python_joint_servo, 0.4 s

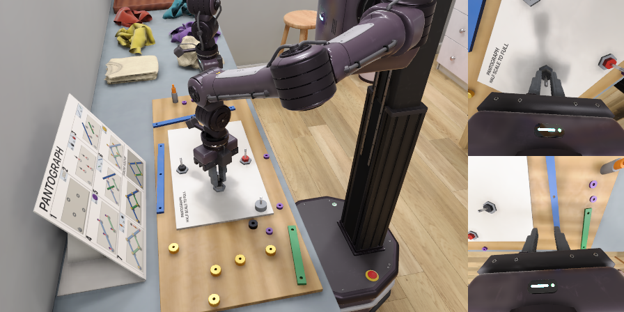R joints 99 47 -113 110 -72 0 147, 438 -200 905, 0 0 -100, 9 -100 0, 33. L joints 88 34 -113 95 -66 -4 91, 467 153 832, 0 0 -100, -86 -50 0, 18. Torso joints 751. Base. Camera 540 924 1541, -12 -77 -63, -98 18 -3
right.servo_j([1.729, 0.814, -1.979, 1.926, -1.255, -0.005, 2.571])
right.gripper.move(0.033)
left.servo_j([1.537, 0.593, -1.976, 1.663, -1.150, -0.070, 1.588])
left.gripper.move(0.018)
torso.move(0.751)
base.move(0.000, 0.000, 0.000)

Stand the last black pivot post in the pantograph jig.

right.servo_j([1.760, 1.145, -2.024, 2.050, -1.283, -0.059, 2.330])
left.servo_j([1.536, 0.595, -1.977, 1.663, -1.147, -0.072, 1.587])
left.gripper.move(0.000)
